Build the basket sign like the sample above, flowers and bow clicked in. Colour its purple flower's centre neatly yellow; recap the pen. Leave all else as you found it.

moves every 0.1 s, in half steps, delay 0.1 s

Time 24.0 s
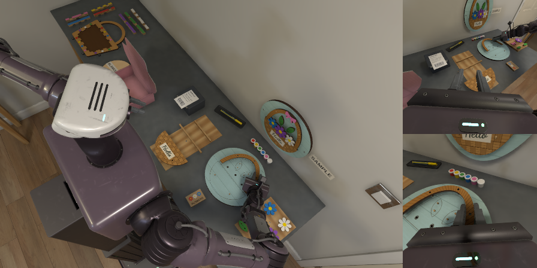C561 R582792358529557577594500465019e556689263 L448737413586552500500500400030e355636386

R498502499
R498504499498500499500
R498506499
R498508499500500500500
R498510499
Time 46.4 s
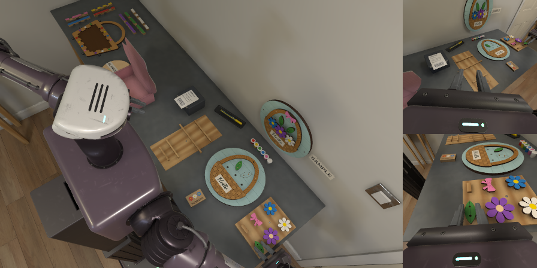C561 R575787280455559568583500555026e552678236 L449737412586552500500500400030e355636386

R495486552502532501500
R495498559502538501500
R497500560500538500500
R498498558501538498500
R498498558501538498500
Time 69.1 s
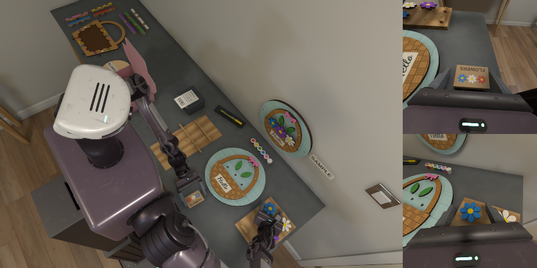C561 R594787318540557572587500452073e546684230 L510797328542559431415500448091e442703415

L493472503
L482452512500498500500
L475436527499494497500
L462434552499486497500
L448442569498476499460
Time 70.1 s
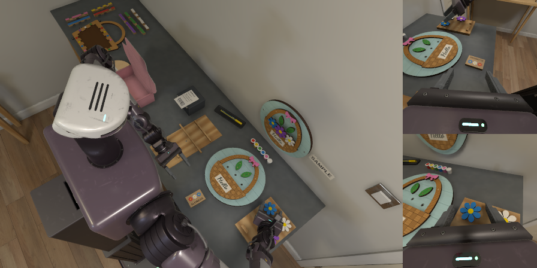C561 R594787318540557572587500452073e546684230 L491771354562557447434501425069e409683429

L439454582498472496469
L437454583497470498500
L438452581497470498500
L438452581499470497500
L437452583499470497500e429420452
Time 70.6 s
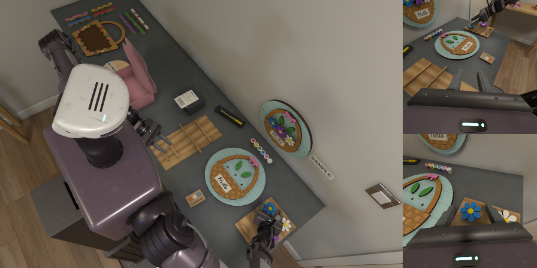C561 R594787318540557572588500452073e546684231 L473757379577555467460501408030e379657422

L438452581499472497500e437426443
L439452582498472496500e443430437
L438454581497472498500
L438452581499470497500
L438452581499470497500
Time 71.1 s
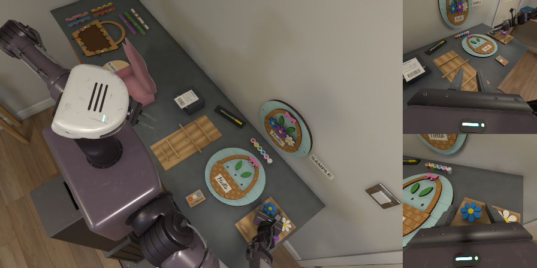C561 R594787318540557572587500452073e546684231 L456744402584553489487500401030e364637404

L441456576499474497500e475454439
L463472545499484497500
L486490515
hold
hold
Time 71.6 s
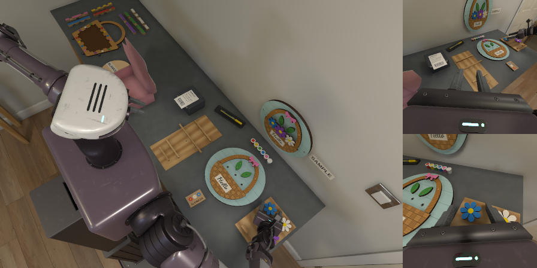C561 R594787318540557572587500452073e546684231 L448737413586551499500500400030e361631396

hold
hold
L498500496
L499500494
hold
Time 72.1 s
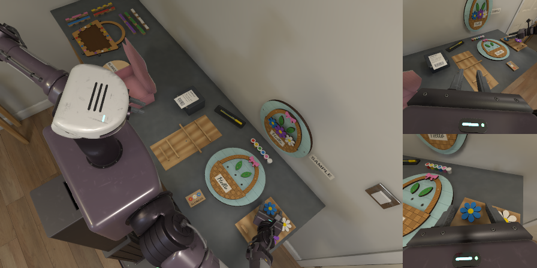C561 R594787318540557572587500452073e546684231 L448737413586551499500500400030e361631396

hold
hold
R505512510500498500500
R510526518
R509528515502498501500
R503522507
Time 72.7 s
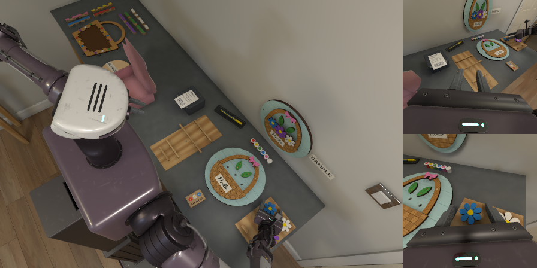C561 R595790320539557572588500452073e547687234 L448738412586551499499500400030e361631396

R499510502
hold
hold
R499500497500500500475
hold
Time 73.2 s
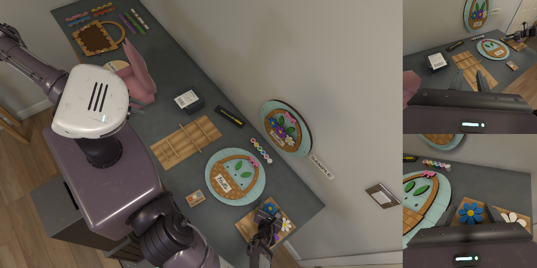C561 R595793321538557573588500453073e547689236 L448738412586551499499500400030e361631396

hold
hold
hold
hold
hold
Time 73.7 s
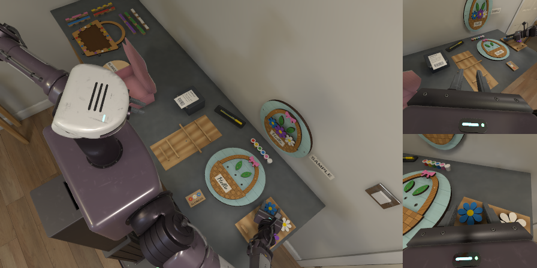C561 R595793321538557573588501453059e547689236 L448738412586551499499500400030e361631396

hold
R498492499
R493464503
R488438511
R463448538
R442474560e508498510
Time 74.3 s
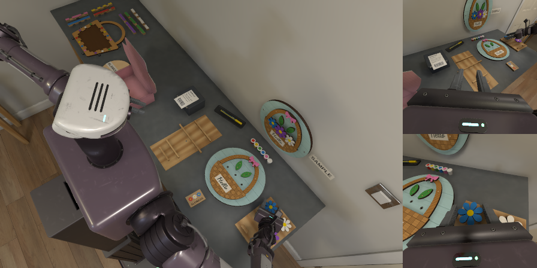C561 R594784323539557572588500453059e547684232 L448737412586551499499500400030e361631396

R432492572
R429500576
R429504576
R429504573
R428502570
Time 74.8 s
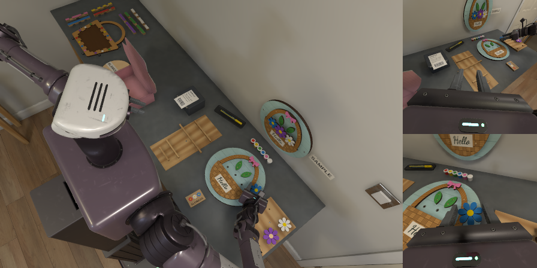C561 R575784344538557572588500453059e548691240 L448738413586551499499500400030e361631396

R429502573
R429504573500502500500e495538556
R430504571
R438504567
R443508558
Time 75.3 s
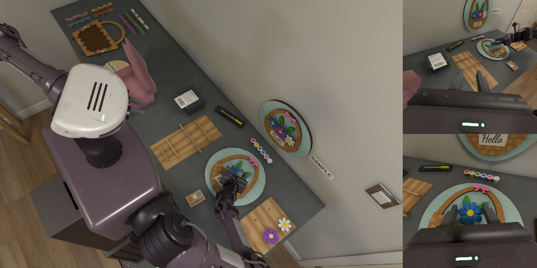C561 R556785364539557572588500452059e546702255 L448738413586551499499500400030e361631396

R461520539
R478530519
R492522505
hold
R499498497
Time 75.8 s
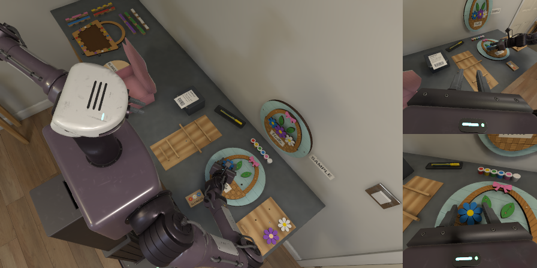C561 R549790372539557572588500452059e542707262 L448738413586551499499500400030e361631396

hold
hold
hold
R500500496
hold
hold
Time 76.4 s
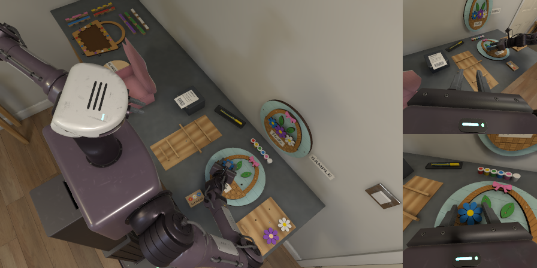C561 R549790372539557572588500452059e542707261 L448738413586551499499500400030e361631396

hold
R500502496497500501500
R502506497496498502500
R501508498
R501512498
R499516497
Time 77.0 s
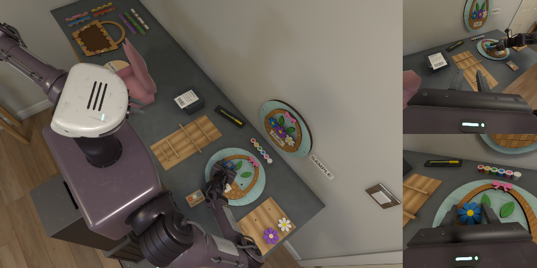C561 R549791372538559572588500453059e542707262 L448738413586551499499500400030e361631396

R499520494497500501500
R497526491
R493528488
R494526487
hold
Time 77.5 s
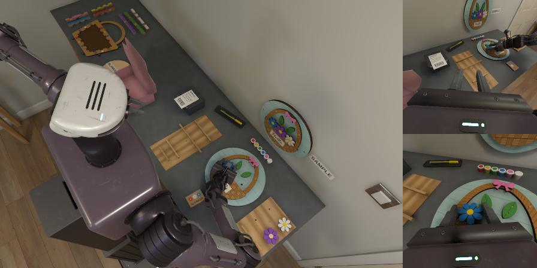C561 R549793373539557572588500453059e541708263 L448738413586551499500500400030e361631396

R498510489
R496500488
R498498489
hold
hold
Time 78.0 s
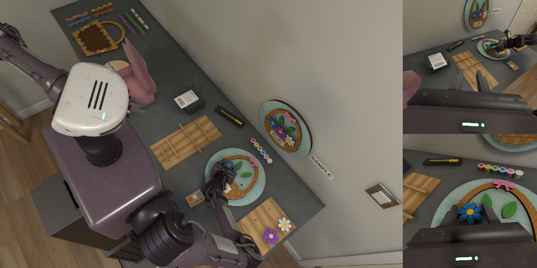C561 R549793372538559571588500453059e542707262 L448738413586551499499500400030e361631396

hold
R498498496
hold
R499494497
R499490497
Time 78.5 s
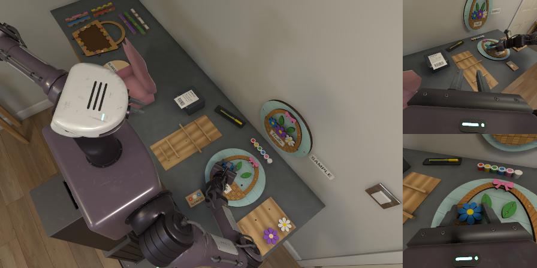C561 R549793372538559571588500453059e542707262 L448738413586551499499500400030e361631396

R499490497
hold
hold
hold
R499490497508500495500
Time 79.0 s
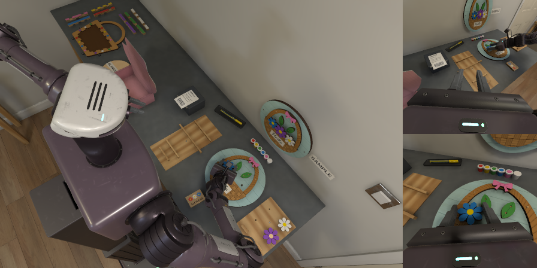C561 R549792372538559571588500453059e543707262 L448738413586551499499500400030e361631396

R499482497514502493500
R498490496524502489500
R498500496529502485500
R499502494519502489500
hold
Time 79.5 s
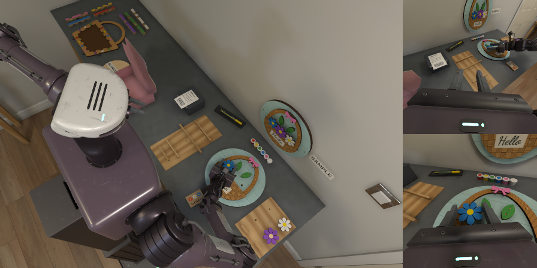C561 R549790371544542580587500452059e538711262 L448738413586551499499500400030e361631396

R499500497
hold
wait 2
R499500494
R498500492502498501500
R497500493
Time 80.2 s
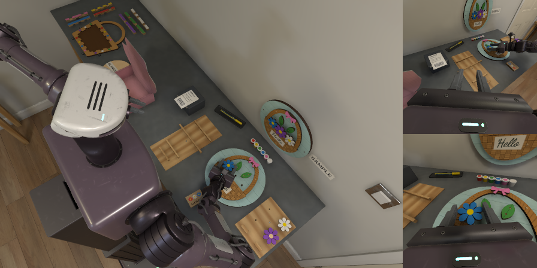C561 R549790371544542580587501452059e538711262 L448738413586551499499500400030e361631396

hold
R499500497
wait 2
R501500498
R501504498
R499506497498500499500
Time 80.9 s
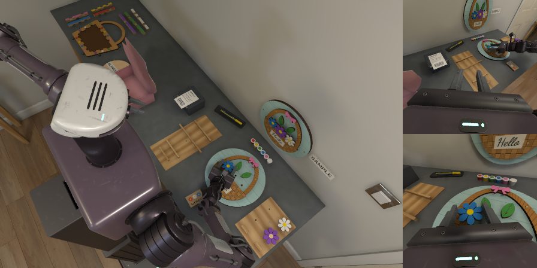C561 R548791371543541580588501452059e538712262 L448738413586551499499500400030e361631396

R499506497
R499506497
R499506497
R499504497
hold
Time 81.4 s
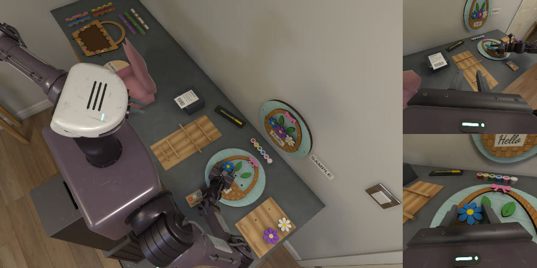C561 R549793371543542580588500452059e537712263 L448738413586551499499500400030e361631396

hold
R499498497500500500511
hold
hold
hold
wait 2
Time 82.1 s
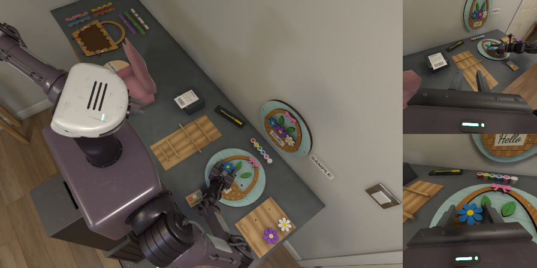C561 R549793371543542580588500452070e537712263 L448738413586551499499500400030e361631396

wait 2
R499494494488500507500
R497488493474500514500
R497482493469500515500
R497484493471498515500
R497490493482498510500
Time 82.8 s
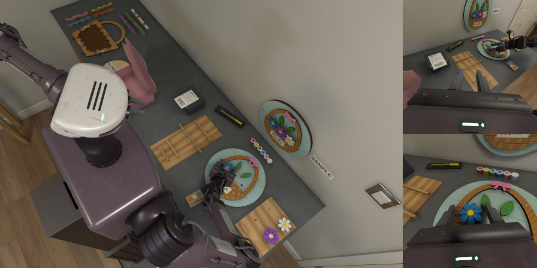C561 R548790370538560571588500452070e543706260 L448738413586551499499500400030e361631396

hold
R499498497
R499498497500500500460
R499498497500500500460
R501498498501500498460
hold
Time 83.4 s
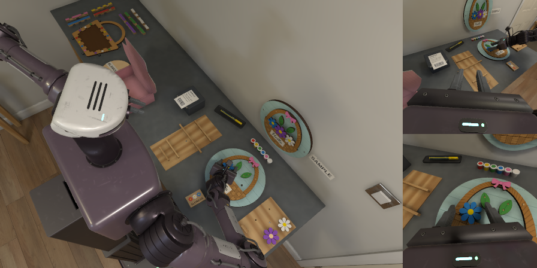C561 R548789369536564567588500453070e544705259 L448738413586551499499500400030e361631396

R499500497
R498500496502500501460
R499498497502500501460
R499498497500500500470
hold
